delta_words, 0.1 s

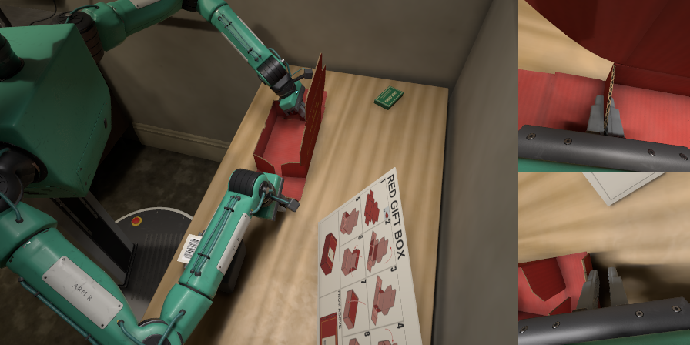R -7 855 526, 35 89 29, -27 40 -88, 15. L 95 881 880, 55 82 -16, -28 0 -96, 2. Base. Camera 905, -7 80 60, 100 8 0

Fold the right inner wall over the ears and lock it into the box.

R left 2 down 21 away 14 tipaway 7 cw 2 tipright 7 open 1 L left 1 down 6 near 1 tipaway 0 close 2 B500500499
